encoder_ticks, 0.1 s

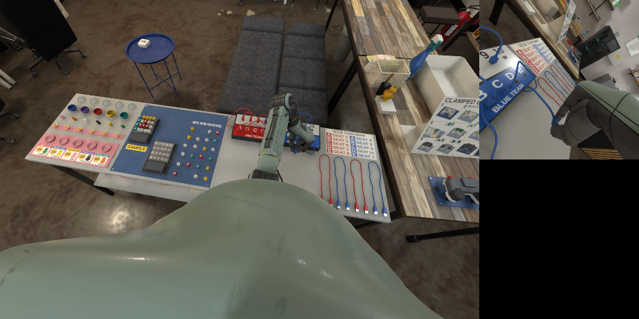R joints 2 29 72 -39 -110 71, 609 -142 139, -28 2 -96, 1 -100 -3, 2, tips 19 41 148, 21 69 151, 8 54 75, -13 52 68. Torso joints 690. Base. Camera 92 14 921, 46 11 -88, 23 -97 0
2076,2380,2868,1605,797,2850,2,19,41,148,21,69,151,8,54,75,-13,52,68,690,0,0,2048

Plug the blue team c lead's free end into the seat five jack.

2062,2400,2877,1664,837,2955,0,21,55,144,23,55,146,8,54,75,-13,52,68,690,0,0,2048
